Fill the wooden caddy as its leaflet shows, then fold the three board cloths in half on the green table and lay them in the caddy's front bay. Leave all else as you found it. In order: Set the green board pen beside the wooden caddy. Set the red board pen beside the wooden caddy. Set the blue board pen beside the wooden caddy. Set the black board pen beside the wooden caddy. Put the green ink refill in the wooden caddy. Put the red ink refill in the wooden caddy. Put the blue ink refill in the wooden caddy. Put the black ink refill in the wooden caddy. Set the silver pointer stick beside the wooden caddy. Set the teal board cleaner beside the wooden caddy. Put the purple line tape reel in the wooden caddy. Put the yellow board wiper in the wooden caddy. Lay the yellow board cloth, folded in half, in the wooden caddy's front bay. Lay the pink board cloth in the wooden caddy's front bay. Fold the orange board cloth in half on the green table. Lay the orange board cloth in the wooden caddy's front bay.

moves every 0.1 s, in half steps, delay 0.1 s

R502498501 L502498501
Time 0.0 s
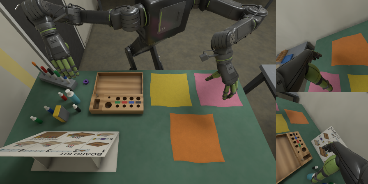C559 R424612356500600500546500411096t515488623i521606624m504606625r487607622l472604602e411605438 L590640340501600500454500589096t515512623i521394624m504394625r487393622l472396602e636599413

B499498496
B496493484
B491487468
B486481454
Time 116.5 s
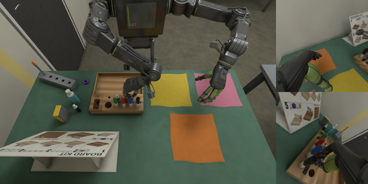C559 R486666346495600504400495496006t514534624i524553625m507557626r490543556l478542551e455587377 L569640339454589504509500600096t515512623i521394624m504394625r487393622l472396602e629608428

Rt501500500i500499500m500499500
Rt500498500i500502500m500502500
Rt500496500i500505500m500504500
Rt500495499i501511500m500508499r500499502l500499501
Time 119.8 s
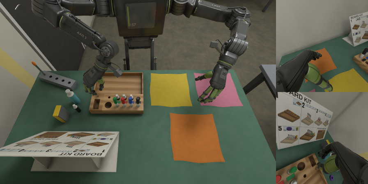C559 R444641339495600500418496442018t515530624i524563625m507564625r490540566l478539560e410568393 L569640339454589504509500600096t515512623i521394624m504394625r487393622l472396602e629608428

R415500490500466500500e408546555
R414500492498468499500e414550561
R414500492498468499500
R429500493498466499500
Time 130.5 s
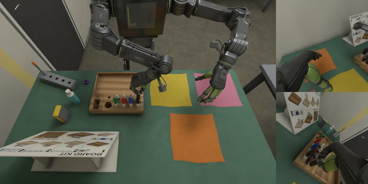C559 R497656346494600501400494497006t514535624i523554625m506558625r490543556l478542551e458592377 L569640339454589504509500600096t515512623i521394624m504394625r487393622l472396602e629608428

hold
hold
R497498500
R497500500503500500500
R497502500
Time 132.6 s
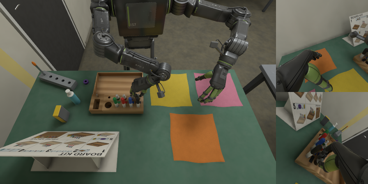C559 R497666346494600503400494497006t514535624i523554625m506558625r490543556l478542551e459602377 L569640339454589504509500600096t515512623i521394624m504394625r487393622l472396602e629607428

hold
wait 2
Rt500504499m500497499
Rt499500500i500499500m500499500
Rt500498500i500502500m500502500
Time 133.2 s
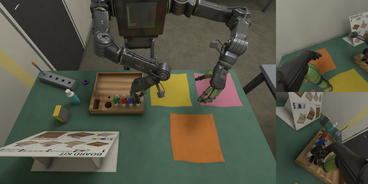C559 R497666346494600503400494497007t514535624i524554625m507559626r490543556l478542551e458603376 L569640339454589504509500600096t515512623i521394624m504394625r487393622l472396602e629607428

Rt500496500i500505500m500504500
Rt501495499i501511500m500506499r500499502l500499501
Rt501496500i500508500m500504500r500497503l500500503
Rt501499500m500501500r500498506l500499504
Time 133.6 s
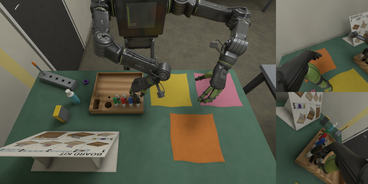C559 R497666346494600503400494497018t514530624i524563625m507564625r490541558l478541552e458603376 L569640339454589504509500600096t515512623i521394624m504394625r487393622l472396602e629607428

Rr500499504
Rl501497504
Rr500500502l501498503
Rr500500502l501499503
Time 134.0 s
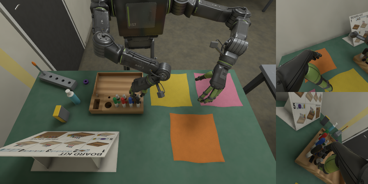C559 R497666346494600503400494497018t515530624i523563625m507564626r490540562l478539557e458603376 L569640339454589504509500600096t515512623i521394624m504394625r487393622l472396602e629607428

Rr500500502
Rr500500502
R499494502r500500502l500500501
R499488502r500500502
R499476502e503480500 Le500500497
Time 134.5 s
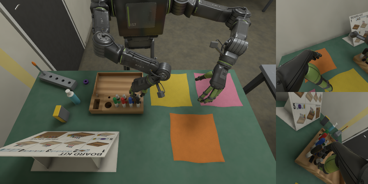C559 R497666346494600503400494497018t515530624i523563625m507564626r490540565l479539559e458602376 L569640339454589504509500600096t515512623i521394624m504394625r487393622l472396602e629607428

R496460502e499464502
R496446502e500454503
R499438502e505444506
R499436502e507446508
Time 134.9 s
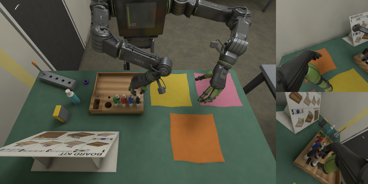C559 R497655346495600503400495496018t515530624i523563625m507564626r490540566l478539560e458592377 L569640339454589504509500600096t515512623i521394624m504394625r487393622l472396602e629607428

R496434502e505442511
R485438507e496446509
R472444512e479450509
R453458517501496498500e462444512
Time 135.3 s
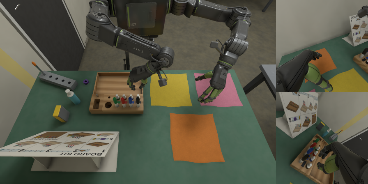C559 R495643346494600503400495496018t515530624i523563625m507564626r490540566l478539560e458583379 L569640339454589504509500600096t515512623i521394624m504394625r487393622l472396602e629607428

R435476522501490498500e447436518
R420490528500486500500e433446521
R412494532502486501500e420464518
R409494533502486501500e420464526
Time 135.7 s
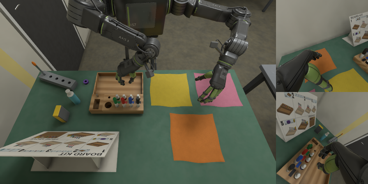C559 R478639352495600502401495487018t515530624i523563625m507564626r490540566l478539560e440568383 L569640339454589504509500600096t515512623i521394624m504394625r487393622l472396602e629607428

R408494532500488500500e424460534
R408496532500488500500e420472536
R409494533500486500500e413484538
R409496533502486501500e411494541
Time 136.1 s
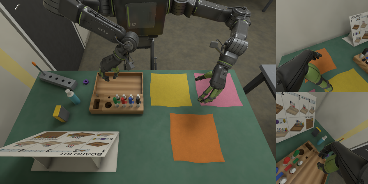C559 R460638358495600502403495478018t515530624i523563625m507564626r490540566l478539560e426562389 L569640339454589504509500600096t515512623i521394624m504394625r487393622l472396602e629607428

R408496532502488501500e411498547
R408494532500488500500e411502554
R409494533500488500500e408518559
R409496533500488500500e407530566
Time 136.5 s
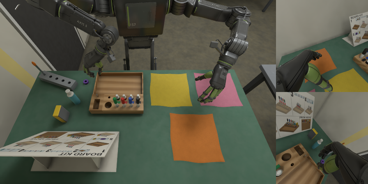C559 R438637365495600501406495467018t515530624i523564625m507564626r490540566l478539560e400563403 L569640339454589504509500600096t515512623i521394624m504394625r487393622l472396602e629607428

R408496532500488500500
R408494532499486502500
R409494533499486502500
R410496531500488500500
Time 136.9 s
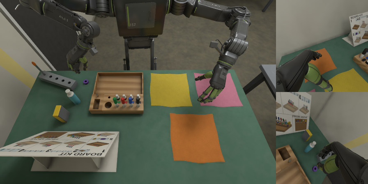C559 R420636371495600500409495459018t515530624i523564625m507564626r490540566l478539560e385569417 L569640339454589504509500600096t515512623i521394624m504394625r487393622l472396602e629607428

R412496532500488500500e433604599
R412496532500486500500e445624603
R409498533502486501500e465620603
R409496533500488503500e484608597
